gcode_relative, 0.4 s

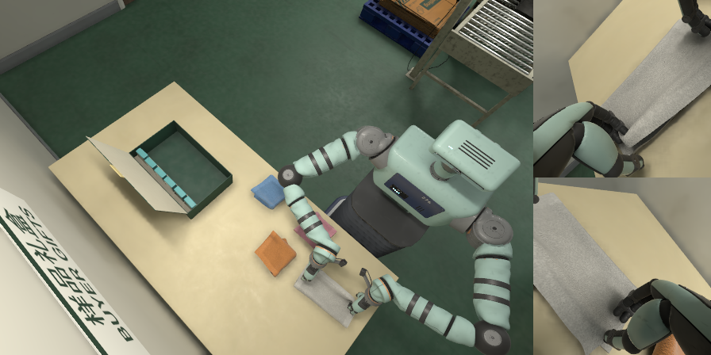R 476 -74 30, -25 -3 -97, 96 11 -25, 20, tips 12 23 105, 18 55 106, 4 56 105. L 438 120 30, -25 -2 -97, -96 -9 25, 29, tips 14 -18 105, 17 -60 105, 3 -59 105. Base. Camera 766 -162 1257, -34 -23 -91, -69 72 7

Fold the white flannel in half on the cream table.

T1 G91 G1 X-0.8 Y0.8 Z21.5 A0.7 B-4.0 C6.7 S32.5
T1 M100 (thumb) 0.0 -4.6 0.1
T1 M100 (index) 0.1 4.9 0.1
T1 M100 (middle) 0.0 4.4 0.1
T2 G91 G1 X3.8 Y0.5 Z20.8 A0.6 B-4.1 C-6.9 S49.3
T2 M100 (thumb) -0.2 6.4 0.2
T2 M100 (index) 0.1 -10.6 -0.6
T2 M100 (middle) 1.2 -10.4 -0.4
